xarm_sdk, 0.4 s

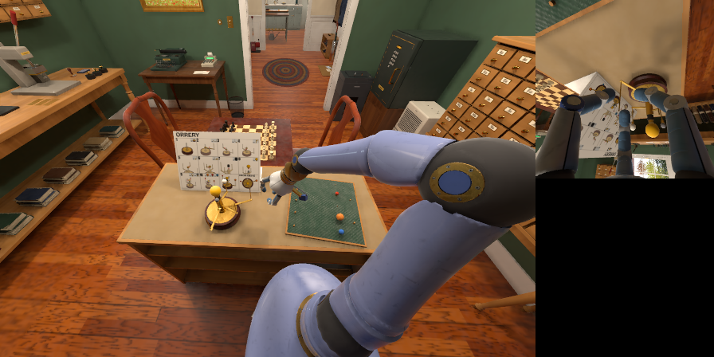R 449 171 186, 22 40 -89, -59 78 20, 32, tips 0 -24 147, 21 12 146, -21 12 146. Base. Camera 19 156 740, 68 4 -74, 6 -100 0
arm.set_servo_cartesian([448.9, 171.5, 185.7, 167.4, 24.2, -148.0])
arm.set_gripper_position(193)
arm.move_thumb(0.0, -24.1, 146.8)
arm.move_index(21.2, 11.8, 146.2)
arm.move_middle(-20.9, 11.8, 146.3)
base.move(0.0, 0.0, 0.0)

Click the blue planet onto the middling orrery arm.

arm.set_servo_cartesian([412.6, 62.9, 154.1, 166.2, 25.6, -157.7])
arm.set_gripper_position(194)
arm.move_index(21.5, 11.8, 146.2)
arm.move_middle(-21.2, 12.2, 146.3)
base.move(0.0, -0.1, 0.0)
